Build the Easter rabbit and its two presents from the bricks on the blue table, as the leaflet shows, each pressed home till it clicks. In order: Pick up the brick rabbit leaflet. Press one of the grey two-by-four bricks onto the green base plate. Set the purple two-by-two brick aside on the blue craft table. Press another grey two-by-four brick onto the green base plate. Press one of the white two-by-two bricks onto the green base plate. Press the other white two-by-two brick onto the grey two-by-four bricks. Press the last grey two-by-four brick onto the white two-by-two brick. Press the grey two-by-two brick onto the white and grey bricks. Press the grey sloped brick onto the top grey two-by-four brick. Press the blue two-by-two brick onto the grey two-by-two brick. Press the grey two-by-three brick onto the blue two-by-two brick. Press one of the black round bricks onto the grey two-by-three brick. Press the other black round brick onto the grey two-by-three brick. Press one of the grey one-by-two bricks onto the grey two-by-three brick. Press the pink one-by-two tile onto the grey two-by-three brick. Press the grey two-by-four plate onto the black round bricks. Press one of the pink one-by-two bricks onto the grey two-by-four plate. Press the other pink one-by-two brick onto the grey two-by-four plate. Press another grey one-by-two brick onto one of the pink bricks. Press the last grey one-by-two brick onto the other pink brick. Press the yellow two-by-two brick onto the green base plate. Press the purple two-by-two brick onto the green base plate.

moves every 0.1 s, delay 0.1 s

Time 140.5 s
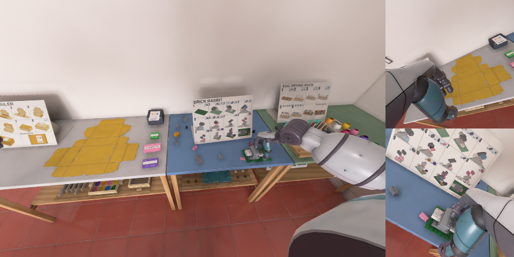C544 R599654360503599484491516598048t521511653i522604654m509554592e667586250 L348580301500600500534500406036t521470654i530414654m505413654e342541163

R500514500i499501500
R501517499
R501520498i500504501
R502518498
Ri501507501
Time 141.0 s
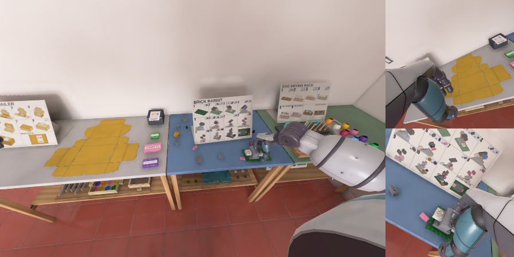C544 R599656362503599488491512599046t521511653i521600654m509554593e667587250 L348581301500600500534500406036t521470654i530414654m505413654e342541164

R502517498i501508501
Ri501509501
Ri501510501
R502508498495500500500i501511501
R501494500498500500500i501512501
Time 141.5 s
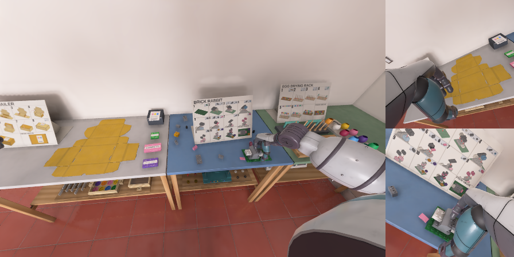C544 R599656362502599489491511599046t521511653i521600654m509554593e667588249 L348581301500600500534500406036t521470654i530414654m505413654e342541164

R501481503500502500500i501512500
R503471506501504499500
R509473510501508499500t500504500i500499499
R517483518501512499500t500508500i499492500
R526494528502516499500t500511500i499489500e499497516
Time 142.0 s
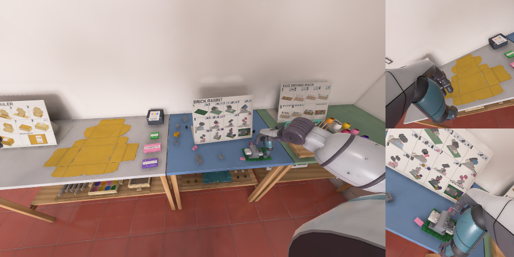C544 R601646364502600491499509600049t521513653i522610655m509554593e667587249 L348580301500600500534500406036t521470654i530414654m505413654e342541163

R532503535502518499500t500510500i499488500
R534508538503518499500t500502500i500489500
R534509538503518499500t500501500i501490500
R533510536503519499500t500501500i500495500
R533511536503519499500t500503500i500497500
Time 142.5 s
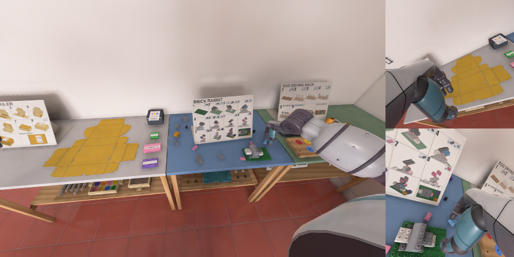C544 R617647381500600494529505595032t521522653i522593655m509554593e665587259 L348580301499600500534500406036t521470654i530414654m505413654e342540163

R531516535504517499500t501500500i500498500e489510521
R528522531504515499500t501505499i501492499m500500498e487516518
R520527523503513499500t500501500i500499500m499500500e486521513
R512530513502510499500m500500501e486523508
R505526507502506499500e488519504
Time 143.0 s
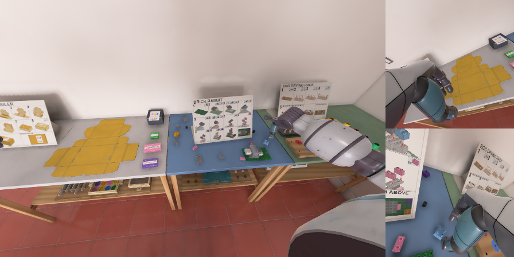C544 R630657396500600498554502584026t522525653i522589654m508554592e658595267 L348580301500600500534500406036t521470654i530414654m505413654e342540163

R501522503502503500500e491515500
R500517500501502500500
hold
hold
hold
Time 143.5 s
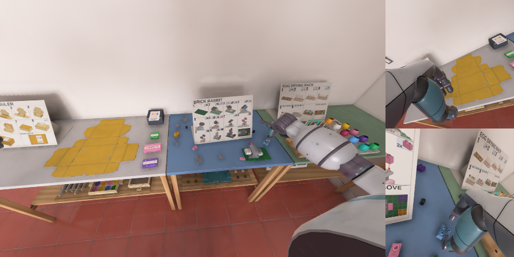C544 R631665398500600500558500581028t522525653i522591655m509554593e656599268 L348580301500600500534500406036t521470654i530414654m505413654e342541163

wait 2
R500504499
R500508499
R500512499500501499500
R500514500t500502500i500498500
R500513500500500500500t500505500i501495500
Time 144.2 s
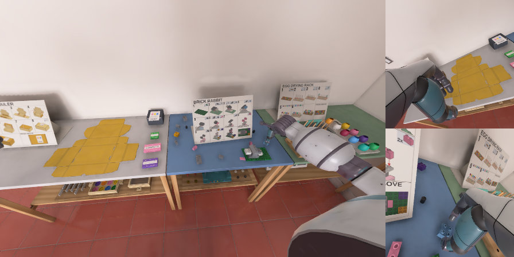C544 R631669397501600500559500581028t522525653i522591655m509554593e654602268 L348580301500600500534500406036t521470654i530414654m505413654e342541163

R500510500t500508500i501491500
R500506500t499510500i501490500
Rt500511500i501489500
Rt500502500i500499500
Rt501508497i501491497m500500498
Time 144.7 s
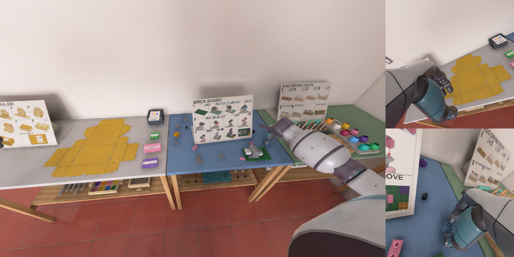C544 R631672398500600500559500581014t521533654i523581656m509554593e654603268 L348580301500600500534500406036t521470654i530414654m505413654e342541163

Rt502518494i503481493m500499496
Rt503525492i505474491
Rm500500496
Rt503526492i504475491m500500496
Rm500500496
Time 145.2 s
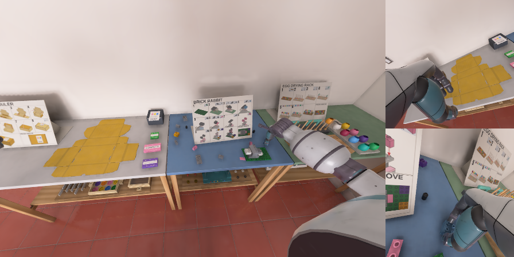C544 R631672397500600500559500581012t521534653i525580654m509554588e654603267 L348580301500600500534500406036t521470654i530414654m505413654e342541163

R500496500m500500496
R500489500
R499480500500499500500m500500496
R498473498500496500500
R494469494500492500500m500501497
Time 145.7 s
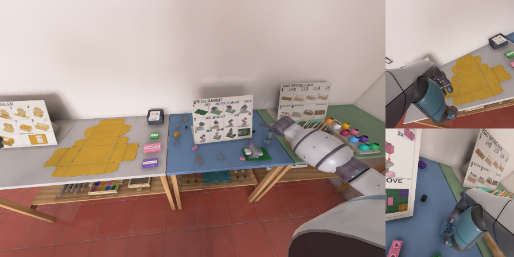C544 R631667397500600500558500582012t521534653i524580654m509554582e656600267 L348580301500600500534500406036t521470654i530414654m505413654e342541163

R489467488499489500500
R483470482499486500500e519470488
R477476478500483500500m500501498
R474484474500482501500
R474487474499482501500
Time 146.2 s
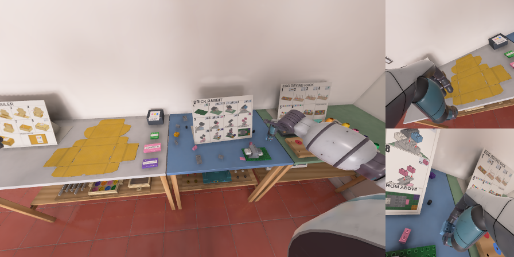C544 R623653390501600500538499593013t521534653i524580654m509555579e664588260 L348581301500600500534500406036t521470654i530414654m505413654e342541163

R475490475499482501500
R475492475499481501500
R476495475500482501500
R477497477500484501500
R481503481499486501500
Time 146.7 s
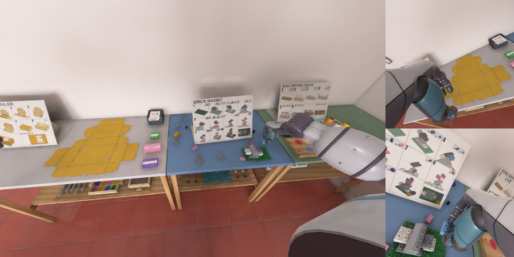C544 R611648377501600500507500600013t521534653i524580654m509556578e667585251 L348580301500600500534500406036t521470654i530414654m505413654e342541163

R486508487499488501500
R492513493499491501500t505526492
R497514497500494500500
R499512499500497500500
R500507499
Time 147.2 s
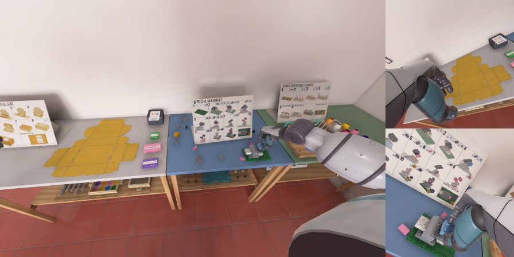C544 R605653372501600500491500600013t522534653i524580654m509556578e668584249 L348580301500600500534500406036t521470654i530414654m505413654e342541163

hold
hold
hold
R501503504499502500500
R502507508499504500500
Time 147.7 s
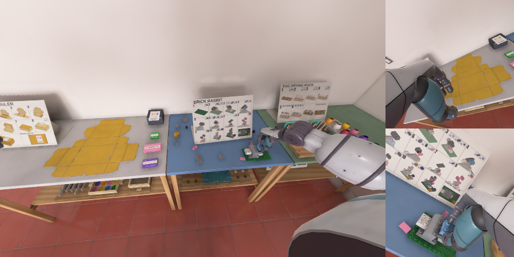C544 R606654372501600499491501600013t522534653i524580654m509556578e668585249 L348580301500600500534500406036t521470654i530414654m505413654e342541163

R502510507e499499509
R500511503
R500509500
R499506499
R498503498
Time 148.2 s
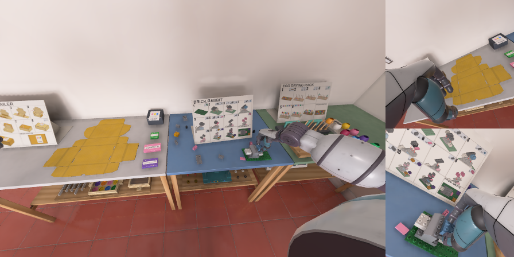C544 R606659374501600499494501600013t522534653i524580654m509556578e667585252 L348580301500600500534500406036t521470654i530414654m505413654e342541163

R497502498
R498501501
R499502503
R499502502
R499502498
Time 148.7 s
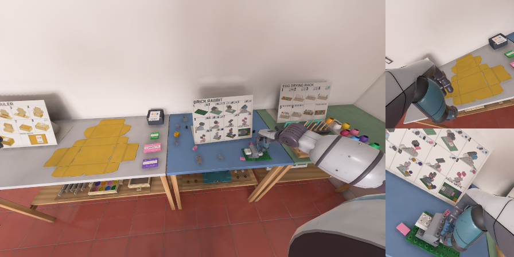C544 R605660374501600499494501600013t522534653i524580654m509556578e667586252 L348580301500600500534500406036t521470654i530414654m505413654e342541163

R500501499
R500502501
hold
R500504500
R500506499
R500508499
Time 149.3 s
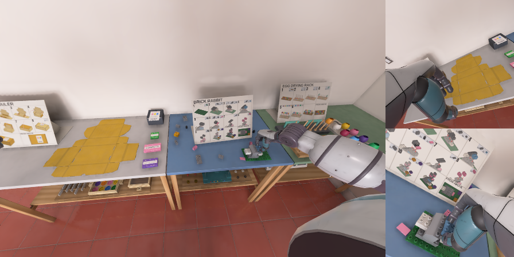C544 R605660374501600499494501600013t522534653i524579654m509556578e667586252 L348580301500600500534500406036t521470654i530414654m505413654e342541164

R501510499
R501511499
Rt502525492
hold
hold
hold
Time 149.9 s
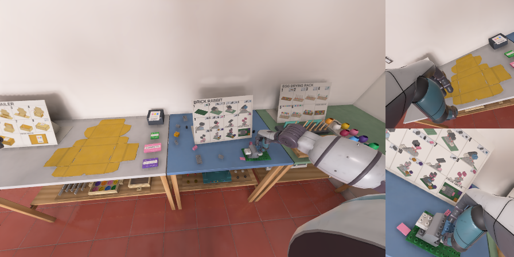C544 R605660375501600500494501600013t521534652i523579654m509556578e667586253 L348581301500600500534500406036t521470654i530414654m505413654e342541164

R501505499
R501501499499499499500
R501500499
R501501498
hold
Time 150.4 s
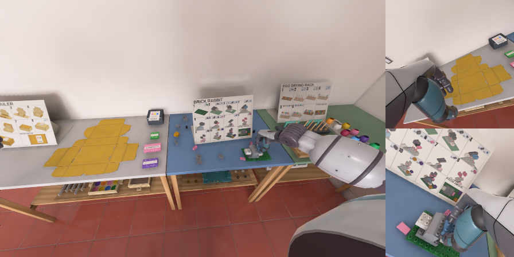C544 R605660374501600499493501600013t521534652i524580654m509556578e667585252 L348580301500600500534500406036t521470654i530414654m505413654e342540163

R500502498
R500502500
R500502502
R501502501
R501502499
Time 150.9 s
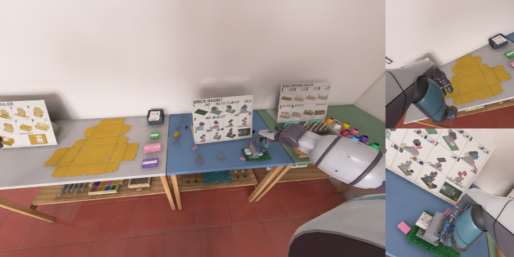C544 R605660374501600499493501600013t521534652i524580654m509556578e667586252 L348580301500600500534500406036t521470654i530414654m505413654e342541163

R500503498
R500504499
R500506500
R500509500
R500510500
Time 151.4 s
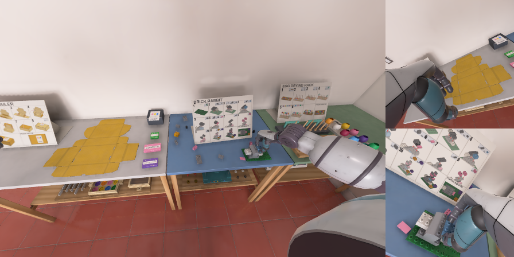C544 R605661374502600499493501600013t521534652i524580654m509556578e667586252 L348580301500600500534500406036t521470654i530414654m505413654e342541164

R500509500
R501509500
hold
hold
R501505500t501513497i502487497
R501501500t500501500i500500501
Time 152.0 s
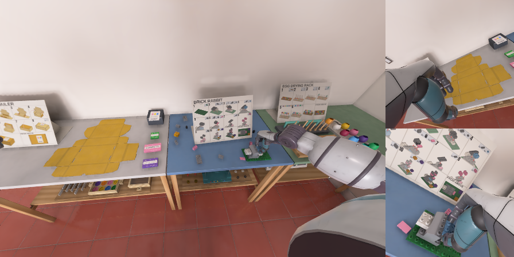C544 R605661374501600499493501600014t521534652i523579654m509556578e667586252 L348581301500600500534500406036t521470654i530414654m505413654e342541164

Rt500499500i500501500
hold
R500501500t500499500i500500499
Ri500501500
Rt500496500i499504500m500500501
Rt500495500i499506500m500499506
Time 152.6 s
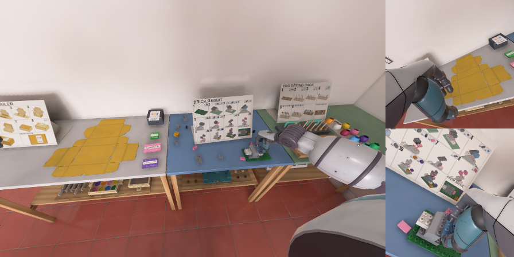C544 R605661374501600499493501600018t521531653i523582654m509556578e667586252 L348580301500600500534500406036t521470654i530414654m505413654e342541163

Rt500497500m500499507
R500496500t501499500m500500507
R500489500m500500507e503492502
R499481501500501501500m500500507
R496476503500504501500m500499504
